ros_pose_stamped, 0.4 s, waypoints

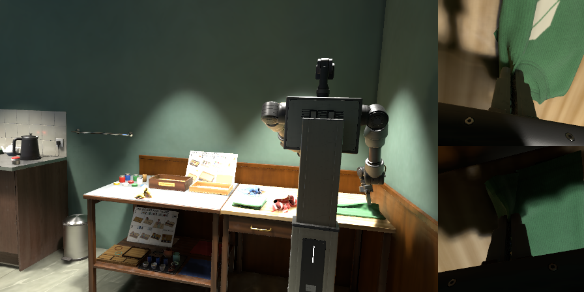R 501 -359 857, -23 -18 -96, -97 -1 24, 4. L 494 2 857, -27 -20 -94, -96 -1 28, 4. Base. Camera -1613 79 1423, 96 27 -12, 27 -96 3
right_pose: {position: {x: 0.5014, y: -0.3585, z: 0.8573}, orientation: {x: 0.712, y: -0.687, z: -0.023, w: 0.147}}
right_gripper: {position: 0.0037}
left_pose: {position: {x: 0.4944, y: 0.0023, z: 0.8568}, orientation: {x: 0.712, y: -0.681, z: -0.030, w: 0.168}}
left_gripper: {position: 0.0038}
base: {forward: 0.0000, left: 0.0000, turn_left: 0.000}

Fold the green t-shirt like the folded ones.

right_pose: {position: {x: 0.5123, y: -0.3592, z: 0.8568}, orientation: {x: 0.711, y: -0.682, z: -0.044, w: 0.168}}
right_gripper: {position: 0.0010}
left_pose: {position: {x: 0.5095, y: 0.0038, z: 0.8560}, orientation: {x: 0.712, y: -0.681, z: -0.031, w: 0.168}}
left_gripper: {position: 0.0006}
base: {forward: 0.0002, left: 0.0000, turn_left: 0.000}
